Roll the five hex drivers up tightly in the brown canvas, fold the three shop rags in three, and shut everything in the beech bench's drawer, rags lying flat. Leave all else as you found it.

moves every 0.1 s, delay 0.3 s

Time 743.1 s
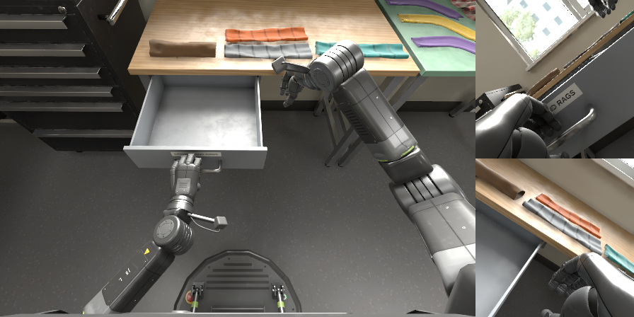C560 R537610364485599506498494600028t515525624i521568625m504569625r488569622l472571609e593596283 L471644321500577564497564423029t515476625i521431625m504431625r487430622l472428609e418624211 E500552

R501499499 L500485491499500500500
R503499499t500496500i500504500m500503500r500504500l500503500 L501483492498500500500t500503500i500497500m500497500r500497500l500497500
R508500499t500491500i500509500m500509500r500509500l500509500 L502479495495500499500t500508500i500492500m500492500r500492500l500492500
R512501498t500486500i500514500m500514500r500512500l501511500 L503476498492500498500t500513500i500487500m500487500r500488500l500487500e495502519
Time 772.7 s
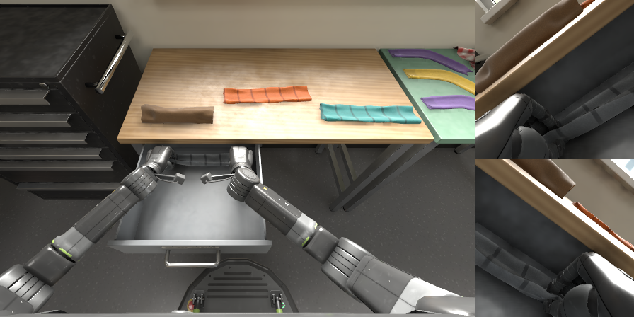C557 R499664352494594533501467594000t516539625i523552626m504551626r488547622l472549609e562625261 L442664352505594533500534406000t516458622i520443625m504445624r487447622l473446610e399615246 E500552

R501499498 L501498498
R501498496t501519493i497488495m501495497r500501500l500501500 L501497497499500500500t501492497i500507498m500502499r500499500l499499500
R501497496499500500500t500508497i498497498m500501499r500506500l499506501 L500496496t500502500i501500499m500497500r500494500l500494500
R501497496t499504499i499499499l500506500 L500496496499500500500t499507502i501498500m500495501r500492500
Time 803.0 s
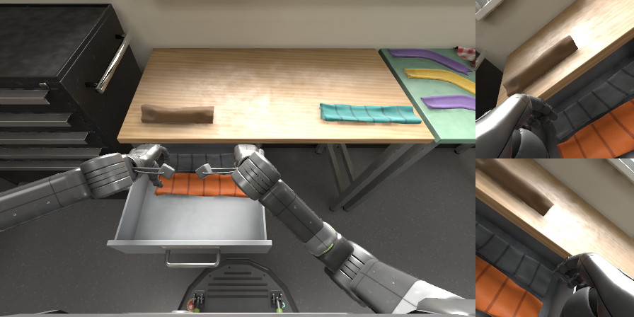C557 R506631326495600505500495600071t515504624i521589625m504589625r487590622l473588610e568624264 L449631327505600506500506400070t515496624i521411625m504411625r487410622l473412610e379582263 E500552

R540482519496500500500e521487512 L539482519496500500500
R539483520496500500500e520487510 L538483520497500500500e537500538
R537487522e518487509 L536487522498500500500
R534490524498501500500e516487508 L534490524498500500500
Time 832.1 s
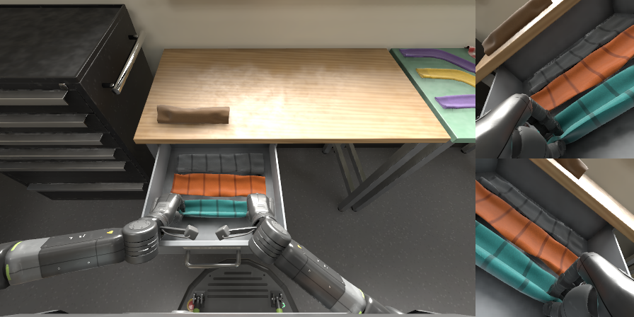C557 R513664305495599511500489599000t514536626i520550625m504551627r487547622l473549609e579629229 L456664304505599510500510401000t516460624i521445626m504446625r487451622l473449609e381594253 E500552

R501500504503500501500 L501499504503500500500
R501500504503500501500 L500499504503500500500
R501500504502500500500 L500500504503500500500
R500500503502500500500 L501500504503500500500
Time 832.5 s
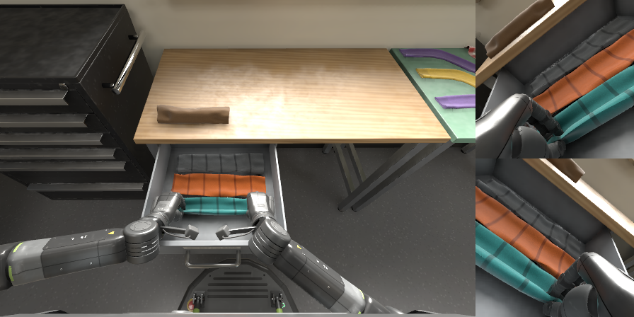C557 R512664306495599515500485599000t514536626i520550625m504551627r487547622l473549609e580629229 L456664306505599515500515401000t516460624i521445626m504446625r487451622l473449609e382595252 E500552

R500500504503500500500 L501500504503500501500
R501500504503500500500 L500500504502500501500
R501500504503500500500 L500500504502500500500
R501500504503500500500 L501499504503500500500
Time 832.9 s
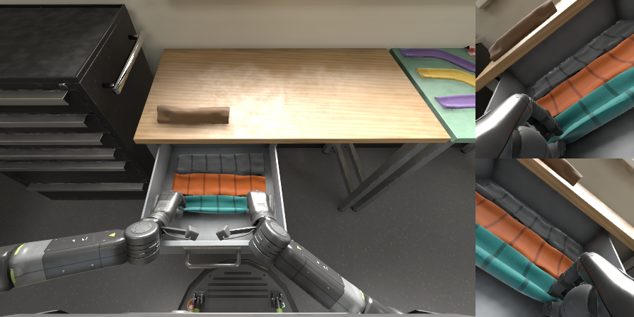C557 R512664308495598518500482598000t514536626i520550625m504551627r487547622l473549609e580629229 L456664307505598518500518402000t516460624i521445626m504446625r487451622l473449609e382596252 E500552

R500500503503500500500 L501500503503500500500
R501500503502500500500 L501500503502500500500
L501500503502500500500
R501500502501500500500 L500499502501500500500
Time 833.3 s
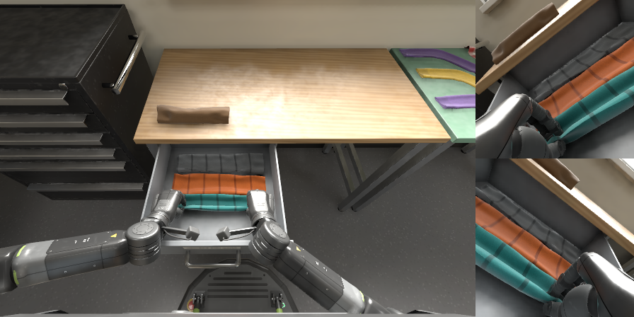C557 R512664309495597523500477597000t514536626i520550625m504551627r487547622l473549609e580628228 L456664309505597523500523403000t516460624i521445626m504446625r487451622l473449609e382597252 E500552

hold
hold
hold
R501500500499500500500 L501500500499500500500
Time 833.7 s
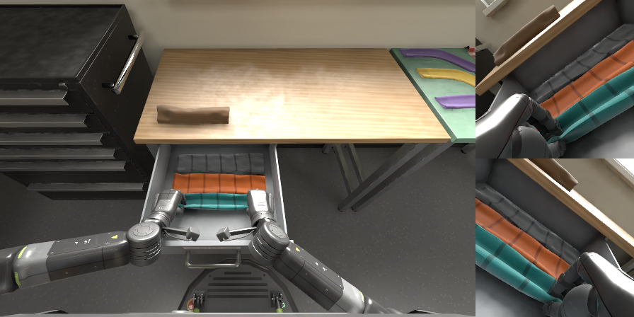C557 R512664310495597525500475597000t514536626i520550625m504551627r487547622l473549609e580628228 L456664310505597524500524403000t516460624i521445626m504446625r487451622l473449609e382597251 E500552

R501500499498500500500 L501500498498500500500
R500500497497500501500 L501499497497500500500
R500500496496500501500 L500499496497500500500
R500500495496500500500 L500499496496500500500
R501500495496500500500 L501499495496500500500
R501500496496500500500 L501499497497500500500
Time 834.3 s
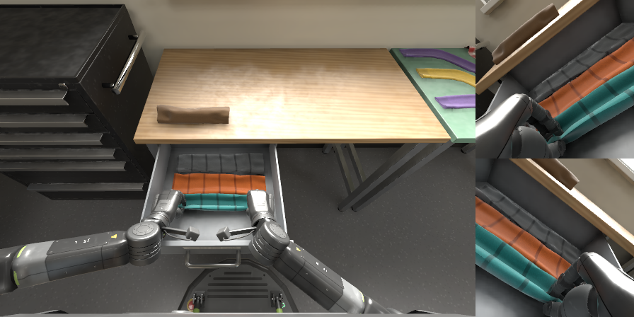C557 R512664309494597521500478598000t514536626i520550625m504551627r487547622l473549609e580628228 L456664309505598521500521402000t516460624i521445626m504446625r487451622l473449609e382596252 E500552

R501500498 L500500498498500500500
R500500500499500500500
R500500500 L500500500499500500500
hold
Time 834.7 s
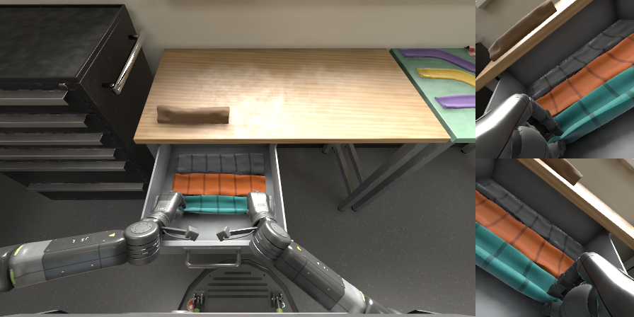C557 R513664307495599516500484599000t514536626i520550625m504551627r487547622l473549609e580629228 L456664307505598517500517401000t516460624i521445626m504446625r487451622l473449609e382596252 E500552

L501499500
hold
R501500499499500500500t502519494i500493497m500495497r500503500l499503500 L501499499t500490496i499507497m500502499r500498500l499497500
R501500497498500500500t501512497i501498499m500498498r500504500l500504500 L501499497499500500500t499498499i500501499m500499500r500494500l499494500
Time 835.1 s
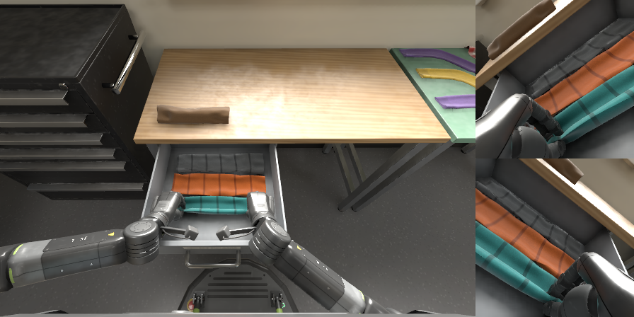C557 R512664307495599516500484599000t514536626i520550625m504551627r487547622l473549609e579629228 L456664306505599516500516401000t516460624i521445626m504446625r487451622l473449609e382595252 E500552

R501500497498500500500t501500498i501508500m500507499r500510500l500510500 L500499497498500500500t499507501i500494500m500494501r500489500l500488500
R501499497498500500500t501506498i501504500m501501499r500504500l500504500 L500499497498500500500t499505501i500497500m500496500r500492500l500493500
R500499497498500500500t500499498i500508498m501506499r500507500l500506500e502500503 L501499498498500500500t499510501i500492500m500493500r500491500l500492500
R500499498498500500500t500500499i500504499m500502499r500503500l500503500 L501499497498500501500t500503500i500498500m500498500r500497500l500497500
R501499498t500493500i500508500m500507500r500508500l500507500 L501499497498500501500t500507500i500493500m500494500r500494500l500493500
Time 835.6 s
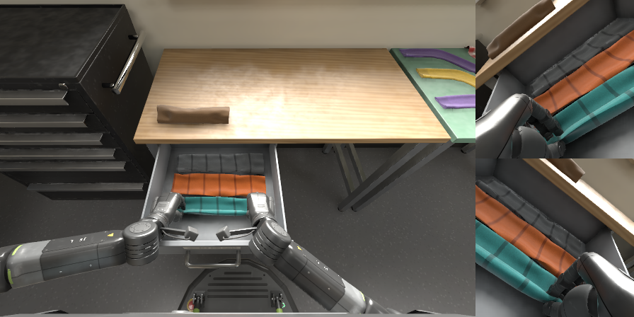C557 R512664305495599514500486599001t515537626i521552626m504553626r487552622l473554609e579629228 L456664305505599514500514401003t516461624i521444625m504443625r487445622l472443609e381595252 E500552

R501499497498500500500t500495501i500503501m500504501r500504500l500504500 L501499497498500500500t500502500i500498500m500498500r500498500l500498500
R501500497498500500500t500491501i500507501m500508501r500508500l500508500 L501500497498500500500t500506500i500494500m500493500r500494500l500494500
R500500498498500501500t500497500i500502500m500503500r500502500l500503500 L501500497498500500500t500502500i500498500m500498500r500498500l500498500
R501500497498500500500t500493500i500506500m500507500r500507500l500507500 L501499497498500500500t500506500i500494500m500494500r500493500l500493500
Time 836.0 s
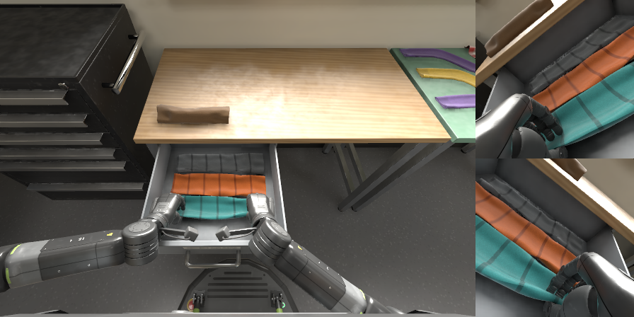C557 R512663304495599511500489599011t515534624i521561625m504560625r487561622l472562609e580628229 L456663304505599511500511401019t515470624i521436625m504436625r487436622l472433609e381595252 E500552

R501500497498500500500t500499500i500501500m500501500r500501500l500501500 L500499498498500500500t500502500i500498500m500498500r500498500l500498500e499496503
R500500497498500500500t500494500i500506500m500506500r500506500l500506500 L500499498498500500500t500507500i500494500m500494500r500494500l500494500
R500500497498500500500t500498500i500502500m500501500r500501500l500502500 L501500498498500500500t500502500i500498500m500498500r500498500l500498500
R501500497498500500500t500493500i500507500m500506500r500507500l500507500 L501500497498500500500t500505500i500495500m500495500r500495500l500495500
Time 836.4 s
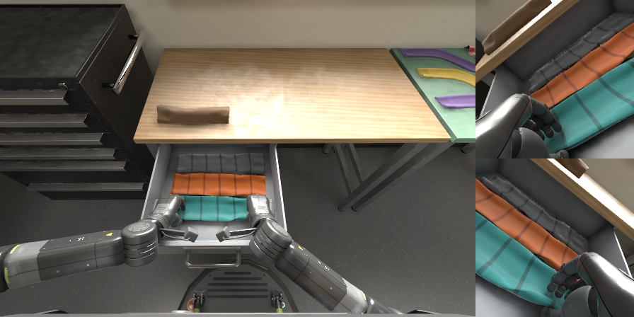C557 R513664302495600508500492600024t515527624i521566625m504567626r487567622l472569609e580628228 L456663302505600509500509400029t515475624i521431625m504431625r487430622l473428609e381594252 E500552

R501499498t500493500i500506500m500506500r500506500l500506500 Ll500497500
R501499500499500500500 L500500500499500500500
hold
Rt500499500
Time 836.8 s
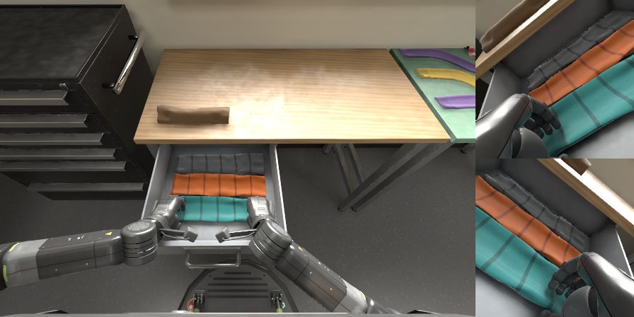C557 R512664301495600506500494600032t515524625i521570625m504570626r487571622l472573609e580629228 L456664301505600506500506400036t515479624i521427625m504427625r487426622l473424609e381594252 E500552

R500500500 L501499500
Rt500498500i500502500m500502500r500502500l500502500 Lt501502500i500498500m500498500r501498500l500498500
R500498500l500503500 L501497500
R501495501 L501495501
R501491501 L500491501499500500500t500501500
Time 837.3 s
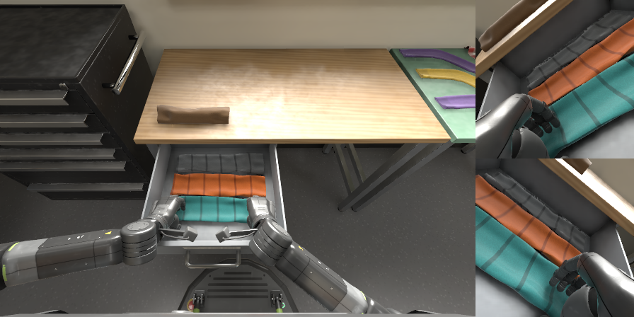C557 R512664301495600505500495600042t515518625i521575625m504575626r487576622l472577609e580629228 L456664301505600505500505400042t514481624i521425625m504424625r487424622l473422609e381594252 E500552

R501487502499500500500t500498500i500502500m500502500r500502500l500502500 L500487501t500503500i500498500m501498500r500498500l500498500
R500483503t500493500i500507500m500507500r500508500l501506500 L500483503t500508500i500493500m501493500r500493500l500495500
R500479506499500501500i500507500 L500480506499500500500t500507500
R499475510l500504500 L500474510m500496500l500497500
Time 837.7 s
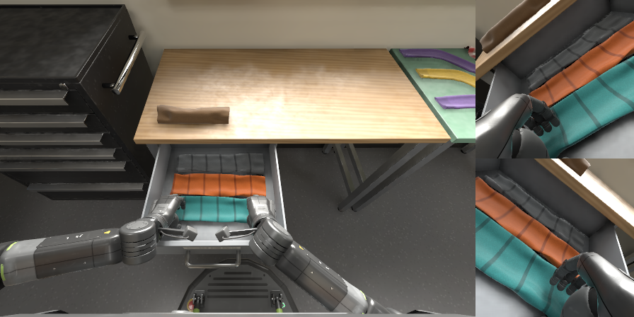C557 R513662301495600505500495600046t515516625i521577625m504577626r487577622l472580609e579629229 L456662301505600505500505400045t515483624i521423625m503423625r488422622l473420609e380593253 E500552

R499471514 L500470514l500497500
R498468517e487502526 L499468517
R498467519t501498500i500502500m500502500r501502500l500502500e486501529 L499467518500500499500t500502500i500498500m500498500r500498500l500497500e496484512
R496467521500500501500t501492500i500507500m500508500r501507500l500506498e484499530 L498467520t500508500i500492500m500492500r500492500l500493498
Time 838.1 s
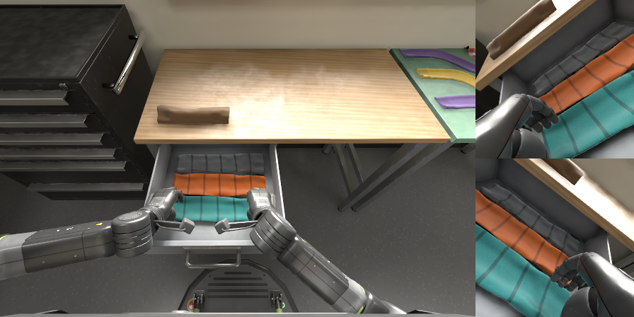C557 R512652304494600504500496600059t514510625i521584625m504584626r487585622l472587609e576629234 L456652304506600504500504400059t515490624i521416625m504416625r488415622l473415609e378589255 E500552

R494468523500500502500i500508500m500508500r500507500l500506498 L497468523500500499500
R490471527500500503500t500494500 L495470528500500498500
R486474531500500503500e483491540 L493473531500500497500
R483475535500500503500e493483552 L492475534500500497500
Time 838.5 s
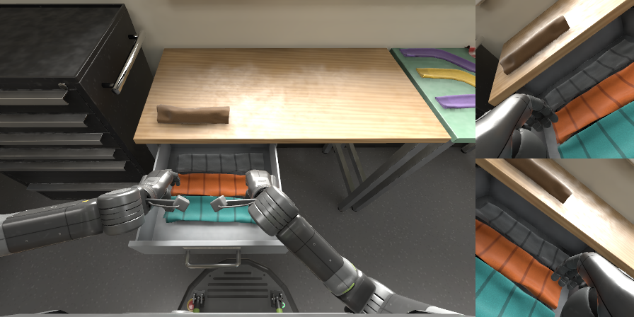C557 R510638312493600504500496600069t515505625i521589625m504589626r488590622l472591608e569629247 L455638311507600504500504400069t515495624i521411626m504411625r488410622l473409608e377582260 E500552

R482476536500500503500e502476557 L491476536500500497500
R482477537500500504500e504471555 L491477537501500496500
R482477536500500504500e504467551 L491476537501500496500
R482478536501500504500e504465547 L491478536501500497500
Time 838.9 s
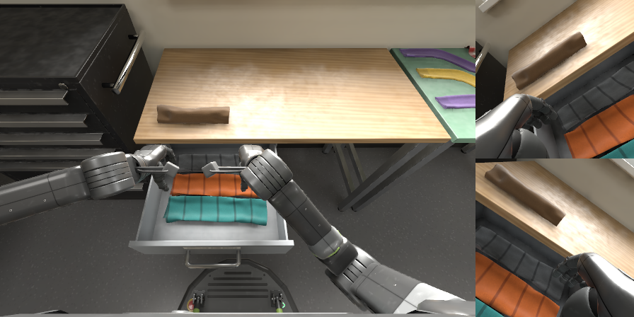C557 R505628323490599504500496600077t515501625i521592625m504592626r487592622l472594607e565625261 L452628323510599504500504400075t515498624i521408625m504408625r488408622l473406607e376577262 E500552

R483480536501500504500e500467539 L492480536501501497500
R486486536 L492486535
R487490535500500502500 L493490535500500498500
R487494535501500502500 L494494535
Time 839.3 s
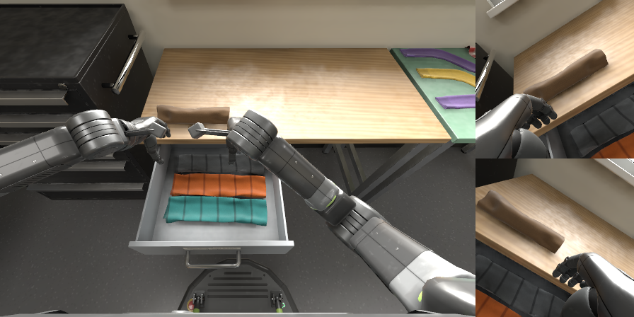C557 R495618341484599504500496600077t515501625i521592625m504592626r487592622l472594607e566608286 L448618340516599504500504400075t515498624i521408625m504408625r488408622l473406607e377572267 E500552

R488496535501500502500 L494495535501500499500
R488497535501500502500 L494496535501500499500
R489497535 L495496535
R489497533501500501500 L495497532501499499500e513498518
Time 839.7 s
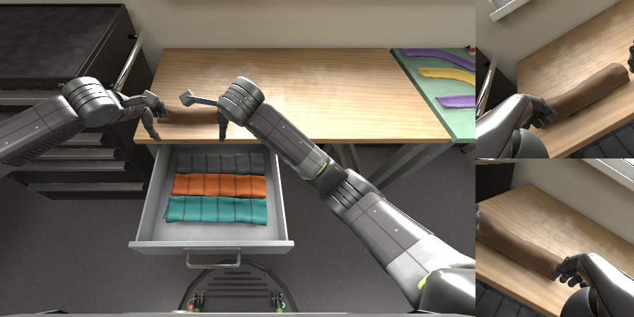C557 R490615354482598503500497600077t515501625i521592625m504592626r487592622l472594607e561603292 L445615354518598503500503400075t515498624i521408625m504408625r488408622l473406607e380572272 E500552

R490497530501500502500e488479513 L495496530
R493498522e494480512 L496497522
R497498513e497486508 L499498513
R499499505e498494504 L500498505500500500500
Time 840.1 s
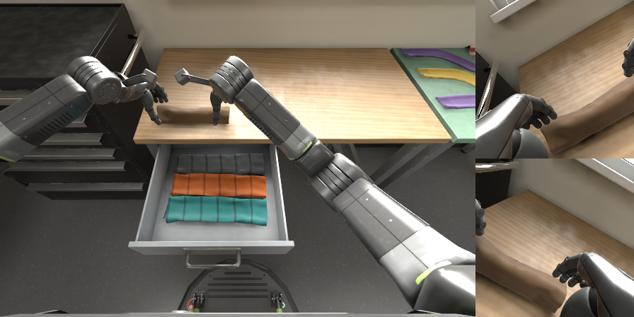C557 R484614371480598503500497600077t515501625i521592625m504592626r487592622l472594607e552593298 L442614370520598504500504400075t515498624i521408625m504408625r488408622l473406607e387572281 E500552

hold
hold
hold
hold
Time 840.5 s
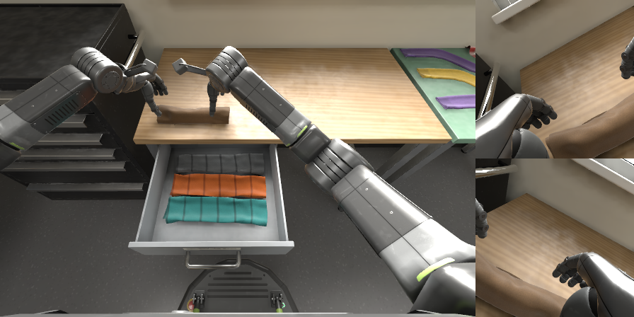C557 R482613376479598504500496600077t515501625i521592625m504592626r487592622l472594607e551589300 L441613376520598504500504400075t515498624i521408625m504408625r488408622l473406607e389572283 E500552

hold
R501498498 L501499498
hold
R501499498
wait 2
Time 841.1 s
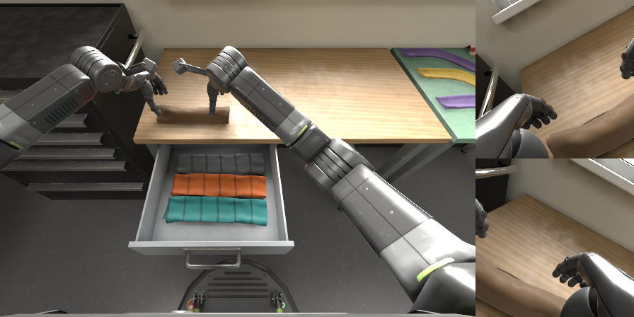C557 R482613376479598504500496600077t515501625i521592625m504592626r487592622l472594607e552590300 L441613376520598504500504400075t515498624i521408625m504408625r488408622l473406607e388572283 E500552

R501501500m500501500r500501500l500501500 L501501500t500501500i500499500m500499500r500499500l500499500
R500504501e502496502 L501504501501500500500
R500508502501500500500e504495503 L501509503
R501511503e503498501 L500512504501500500500
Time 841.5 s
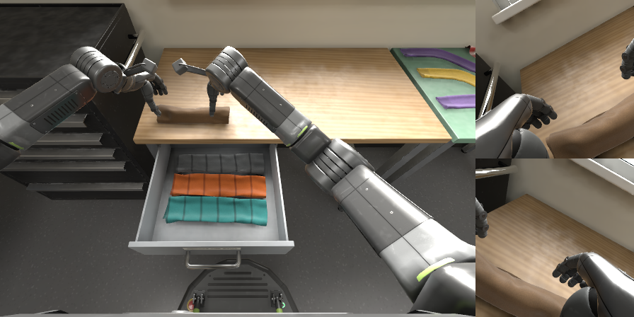C557 R482613376479598504500496600077t515501625i521592625m504592626r487592622l472594607e552590300 L441613375520598504500504400075t515498624i521408625m504408625r488408622l473406607e388572283 E500552

R501514503501500500500 L501513503
R500513502 L501513502501500500500
R500511501 L501511501
R501510500 L500510500
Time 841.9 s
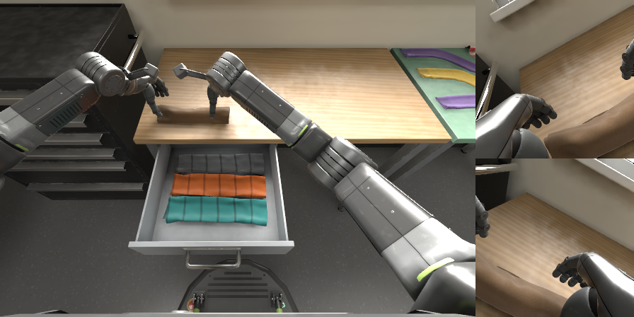C557 R482617377479598505500495600077t515501625i521592625m504593626r487593622l472595607e553589301 L441617377520598505500505400077t515500624i521407625m504407625r488407622l473405607e389574283 E500552

R501510499 L501510500
R501510499 L501510499
R501510499 L501509499
R501509499 L501509499
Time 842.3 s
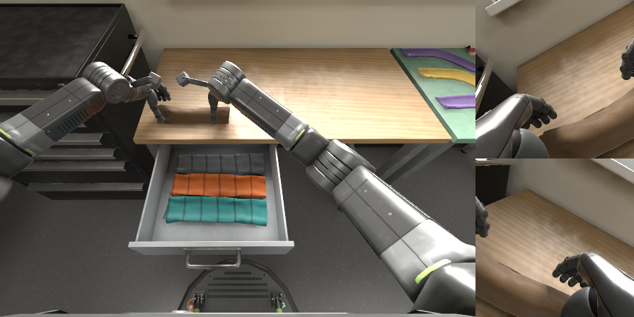C557 R482623378479598505500495600077t515501625i521592625m504593626r487593622l472595607e552591300 L441623378521598506500506400077t515500624i521407625m504407625r488407622l473405607e390576283 E500552

R501509499 L501509499
R501508499 L501508499
R501506499 L501506499
R501504499 L501504499
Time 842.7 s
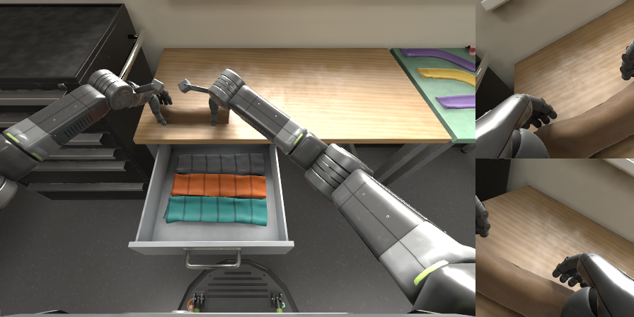C557 R482628378479598505500495600077t515501625i521592625m504593626r487593622l472595607e552593298 L441628378521598506500506400077t515500624i521407625m504407625r488407622l473405607e391578282 E500552

hold
hold
hold
hold
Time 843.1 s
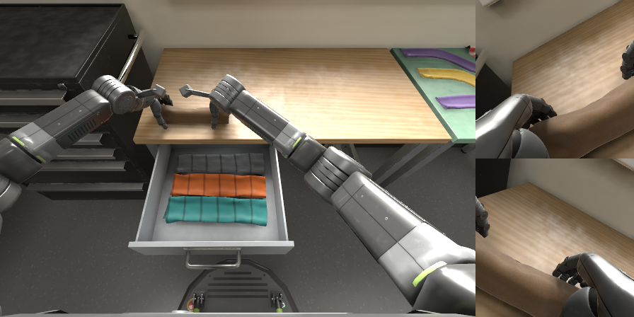C557 R482631378479598505500495600077t515501625i521592625m504593626r487593622l472595607e552594298 L441631378521598506500506400077t515500624i521407625m504407625r488407622l473405607e392579282 E500552

Rt500501500i500499500m500499500r500499500l501499501 Lt500498500i500502500m500502500r500502500l500502501
Rt500504500i500498500 Lt500495500m500501500
Rt500501500i500499500 Lt500498500m500502500
Rt500503500i500498500r500494500l500496501 Lm500501500
Rt500501500m500498500r500498500l499500500 Lt500499500i500502500m500503500r500502500l500502501
Rt500503500i500498500m500499499r500495500l499498500 Lt500495500m500501500
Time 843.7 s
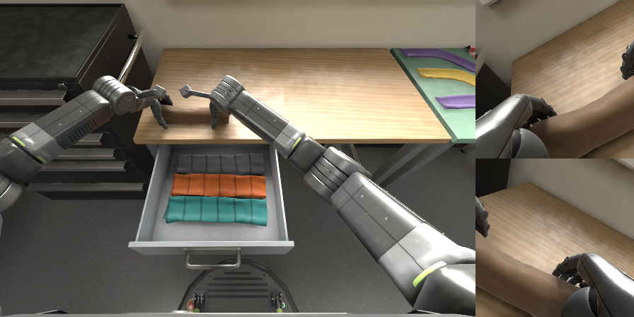C557 R482631378479598505500495600075t515502625i521592625m504592626r487593622l473593608e552594298 L441631378521598506500506400074t515497624i521409625m504408625r488408622l473407608e392579282 E500552

Rt500505500i500497500m500498499l499500500 Lt500498500m500502500
Rt500499500i500499500m500500499r500499500l500502499 Lt500498500i500501500r500503500l500502501
Rt500504500i500497500m500498500r500497500l500500499 Lt500494500i500504500m500503500
Rt500499500i500499500m500498501r500502500l499504499 Lt500499500i500501500m500501500
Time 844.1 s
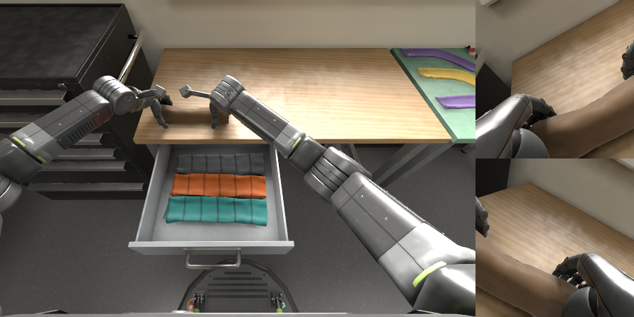C557 R482631378479598505500495600070t515505625i521589625m504591625r487588622l473587610e552594298 L441631378521598506500506400068t515494624i521411625m504411625r488410622l473409609e392579282 E500552

Rt500501500i500498500m500497501r500500499l499503499 Lt500495500i500503500m500502500r500503500l500503500
Rt500502500i500498500m500499500r500497500l499500499 Lt499500500m500502500l500501500
Rt500505500i500497500m500499500r500495500 Lt500497500m500501500r500505500l500505500
Rt500499500i500499500r500498500l500500499 Lt500494500i500503500m500502500r500505500
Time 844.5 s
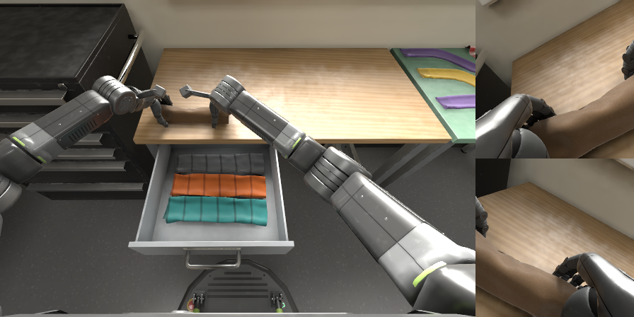C557 R482631378479598505500495600066t515507625i521587625m504589625r487586622l473585610e552594298 L441631378521598506500506400062t515491624i521413625m504413625r488413622l473410609e392579282 E500552

Rt500503500i500497500m500497500r500496500l500497500 Lt500501500i500501500m499500500r500502500l500502500
Rt499500500i500499500m500498500r500502500l500501500 Lt500497500i500503500m500502500r500503500l499503500
Rt500502500i500498500m500499500r500498500l500498500 Lt499500500m500502500r500501500l499501500
Rt500506500i500496500m500499500r500497500l500497500 Lt500499500i500501500m500501500r500502500l500502500
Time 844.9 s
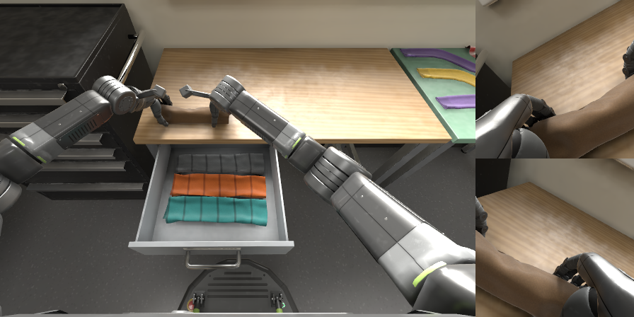C557 R482631378479598505500495600062t515509625i521584625m504587625r487583621l472585609e552594298 L441631378521598506500506400055t515486624i521416625m504415625r488418622l473417609e392579282 E500552

Rt500500499i500499500r500499500l500499500 Lt500495500i500503500m500502500r499503500l500502500
Rt500504500i500497500m500497500r500497500l500497500 Lt501494500
Rt499500500i500499500r500501500l500501500 Lt501494500i500503500m500502500l500502500
Rt500502500m500499500r500498500l500498500 Lt500495499i500504500m500503500r500503500l500503500
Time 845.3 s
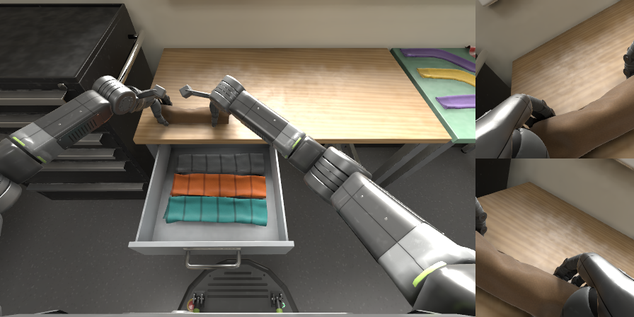C557 R482631378479598505500495600055t515513624i521581625m504585625r487580621l472582609e552594298 L441631378521598506500506400053t515485624i521419625m504416625r488421622l473419609e392579282 E500552

Rt500506500i500496500m500498500r500496500l500497500 Lt500495499i500504500m500504500r500503500l500504500
Rl500496500 Li500504499m500504499r500504500l500504500
Rt500506500i500496500m500498500r500497500l500497500 Lt500497500i500503500m500504500r500503500l500503500
Rt500505499i500496499m500497499r500496500l500497500 Lt500497500i500503500r500503500l500502500
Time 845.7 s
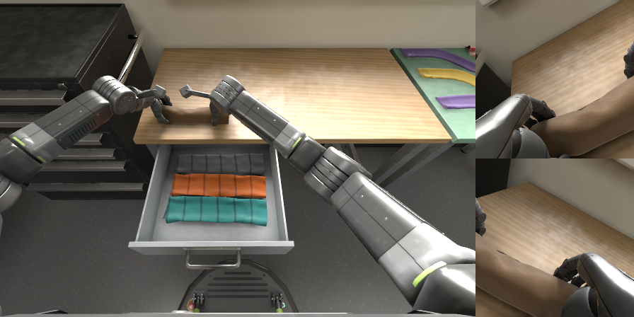C557 R482631378479598505500495600052t515514624i521580625m504583625r487579621l472581609e552594298 L441631378521598506500506400043t515479624i521423625m504419625r487424622l473422609e392579282 E500552

Rt500505499i500496499m500497499r500496500l500496500 Lt500497500m500502500l500502500
Ri500496500m500497500 Lt500496500i500503500m500503500r500503500l500503500
Rr500497500 Li500503500l500503500
Rt500504499m500498500l500499500 Lt500496500i500503500m500503500r500503500l500503500
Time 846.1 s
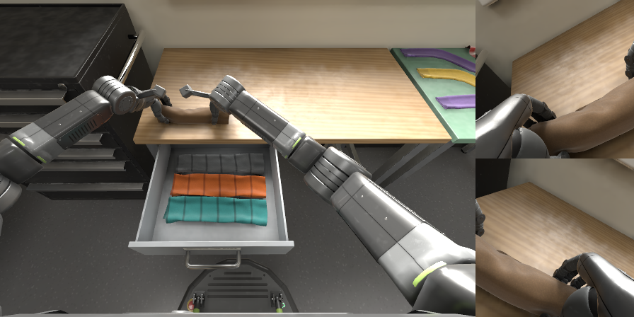C557 R482631378479598505500495600041t515521624i521575625m504579625r487574622l472576609e552594298 L441631378521598506500506400035t516475624i521427625m504424625r487428622l473426609e392579282 E500552

Rt500505500i500496500r500497500l500498500 Lt500496499i500503499r500503500l500503500
Li500503499m500503499r500503500l500503500
Rm500498500
Rt500506499i500495499r500497500l500499500 Lt500498500m500502500
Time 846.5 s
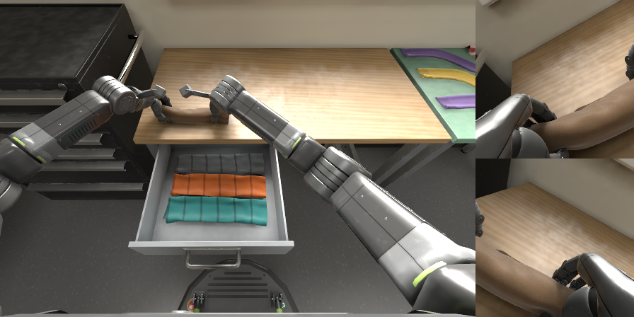C557 R482631378479598505500495600040t515521624i521574626m504577625r487573622l472573609e552594298 L441631378521598506500506400027t516471624i521430625m504427625r487432622l473430609e392579282 E500552

Rt500507499m500498500r500496500l500498500 Lr500501500
hold
Lt500498499i500502500m500501500r500501500l500501500
Lr500501500l500502500
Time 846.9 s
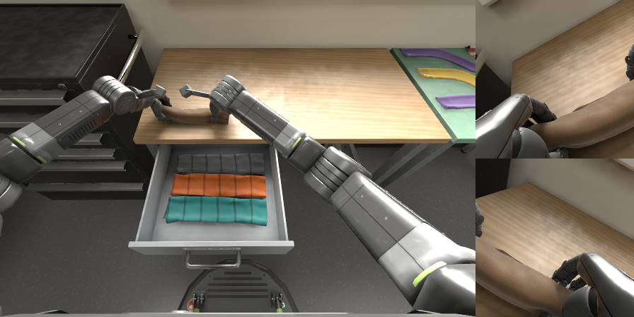C557 R482631378479598505500495600039t516521625i521574625m504576625r487572622l472572609e552594298 L441631378521598506500506400023t516470623i521432624m504430625r487434622l473432609e392579282 E500552

hold
Lr500501500
hold
hold
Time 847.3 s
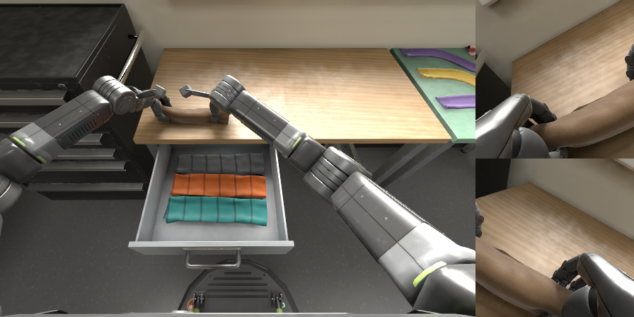C557 R482631378479598505500495600039t516521625i521573625m504575625r487572623l472571609e552594298 L441631378521598506500506400022t516469623i521433625m504431625r487435622l473433609e392579282 E500552

hold
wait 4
R501498499 L501497499
R501497499 L501496499
R501496499m500499500 L501495500
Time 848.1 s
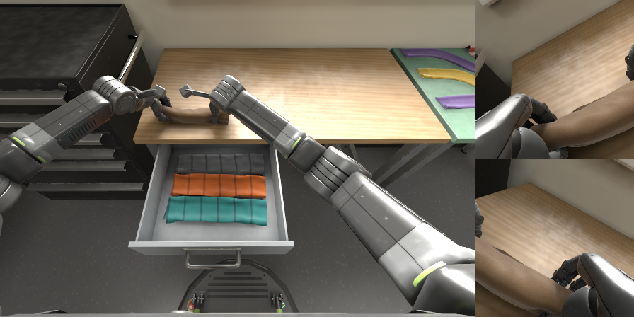C557 R482631378479598505500495600039t516521625i521573625m504575625r487572623l472571609e552594298 L441631378521598506500506400022t516469623i521433625m504431625r487435622l473433609e392579282 E500552

R501495499 L501494499
R501494499i500496500m500499500 L501494499
R501494500i500496500m500499500 L501494499
R501495500t500506499m500498500r501497499l500499500 L501494499
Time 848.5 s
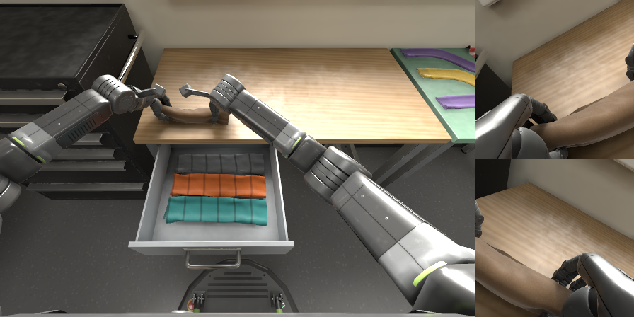C557 R482630378479598505500495600038t516521625i521573625m504575625r487571623l472571609e552594298 L441630378520598506500506400021t516469623i521433625m504431625r487435622l473433609e392579282 E500552

R500495499t500506499i500496499r501497499l500498500 L501494499
R500495499m500498500r500497499 L500495500
R501495499i500496499r500497500 L500495500
R501496499t500504499l501499500 L501496499
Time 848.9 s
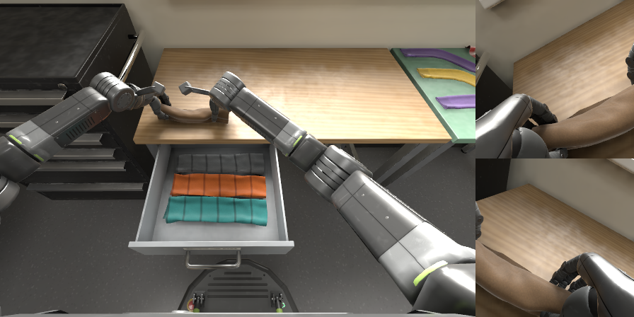C557 R482628378479598505500495600032t515525624i521570625m504573625r487569622l472570609e552593298 L441628378521598506500506400021t516468623i521433624m504431625r487435622l473433609e391578282 E500552

Rm500499500r500498500
Rt500504499l500499500
hold
Rl500499500
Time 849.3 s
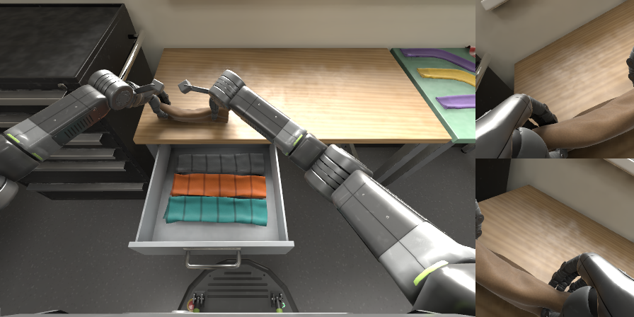C557 R482627378479598505500495600028t515527624i521568625m504572625r487567622l473568609e552593299 L441627378521598506500506400021t516468623i521433624m504431625r487435622l473433609e391578282 E500552

hold
hold
R501498499
hold
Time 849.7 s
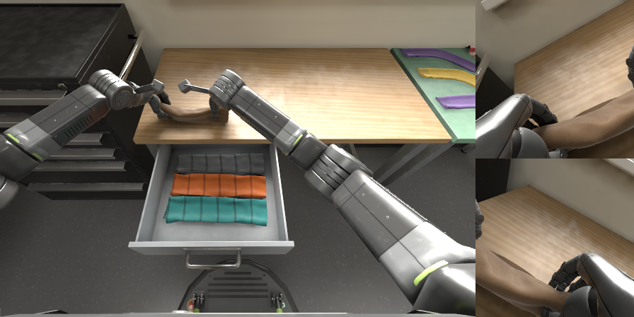C557 R482627378479598505500495600027t515528624i521568625m504571625r487567622l472567609e552593299 L441627378521598506500506400021t516468623i521433624m504431625r487435622l473433609e391578282 E500552

hold
R501497499r500498500 L501497499
R501495498 L501496498
R501493498i500498500m500499500 L500494498
